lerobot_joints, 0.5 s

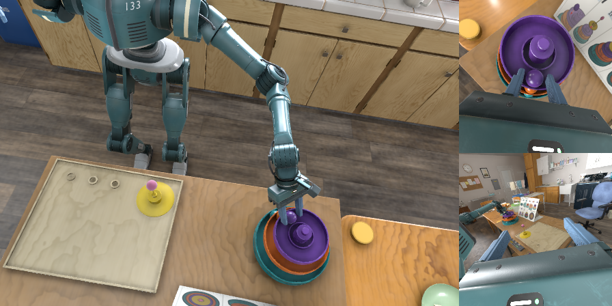R joints 110 138 -86 141 -23 49 -61, 269 -307 1204, 69 72 -7, 72 -69 9, 110. L joints 44 61 -29 70 -133 72 34, 558 605 944, 43 33 -84, 61 -79 0, 44. Torso joints 401. Base. Camera 881 375 1790, -51 2 -86, -13 99 10
{"right_j1.pos": 109.6, "right_j2.pos": 137.7, "right_j3.pos": -86.1, "right_j4.pos": 140.7, "right_j5.pos": -22.6, "right_j6.pos": 49.1, "right_j7.pos": -61.2, "right_grip.pos": 100, "left_j1.pos": 44.4, "left_j2.pos": 61.4, "left_j3.pos": -29.3, "left_j4.pos": 70.3, "left_j5.pos": -133.5, "left_j6.pos": 72.1, "left_j7.pos": 34.4, "left_grip.pos": 40, "t1.pos": 400.8, "forward.pos": 0.0, "left.pos": 0.0, "turn_left.pos": 0.0}

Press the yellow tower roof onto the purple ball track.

{"right_j1.pos": 109.6, "right_j2.pos": 137.7, "right_j3.pos": -86.1, "right_j4.pos": 140.7, "right_j5.pos": -22.6, "right_j6.pos": 49.1, "right_j7.pos": -61.2, "right_grip.pos": 100, "left_j1.pos": 37.1, "left_j2.pos": 66.2, "left_j3.pos": -28.0, "left_j4.pos": 89.2, "left_j5.pos": -128.5, "left_j6.pos": 71.9, "left_j7.pos": 36.9, "left_grip.pos": 40, "t1.pos": 400.8, "forward.pos": 0.0, "left.pos": 0.0, "turn_left.pos": 0.0}
